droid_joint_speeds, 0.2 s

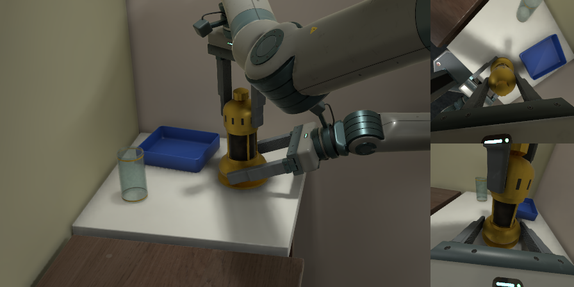R joints -8 10 -17 102 -23 -25 -148, 602 -170 30, 93 11 -34, 11 -99 0, 99. L joints 58 -12 -65 65 47 -101 129, 595 -172 142, 0 0 -100, 90 -43 0, 71. Torso joints 854. Base. Camera 238 948 675, 31 -84 -45, -94 -33 -4

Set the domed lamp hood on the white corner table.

[0.00, -0.01, 0.00, -0.01, -0.01, 0.01, 0.00, 0.31, -0.05, -0.03, 0.12, 0.02, -0.13, -0.09, 0.95, 0.52, 0.004, 0.000, 0.000, 0.00]
